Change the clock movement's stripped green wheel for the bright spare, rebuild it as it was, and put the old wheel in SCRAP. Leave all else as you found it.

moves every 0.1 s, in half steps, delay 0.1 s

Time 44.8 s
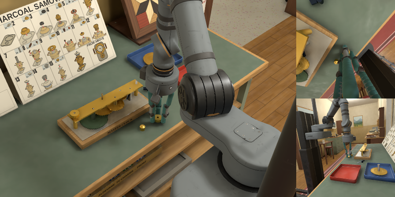C542 R522750499500600500589500545025e526618486

hold
R499502502
hold
hold
R499500502500500500516
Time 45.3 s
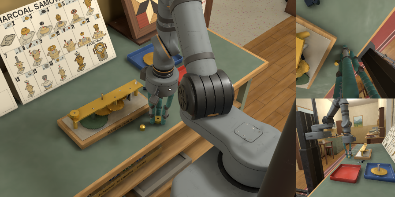C542 R522750499500600500590500545025e525619486

hold
hold
R500496500
R500484500
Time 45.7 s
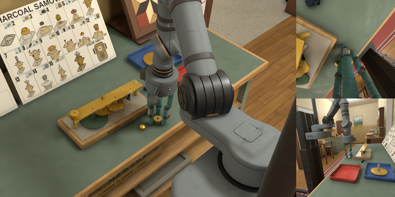C542 R522750499500600500590500544042e525618486

R498468499500504500500
R486448496500532500500
R471434490500562500500
R443436484500580500500
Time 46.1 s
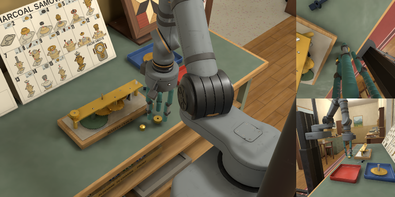C542 R519739498500600501597500522042e525610478

R421446478498586499500
R407458474498588499500
R401466472500588500500
R400472474500586500500
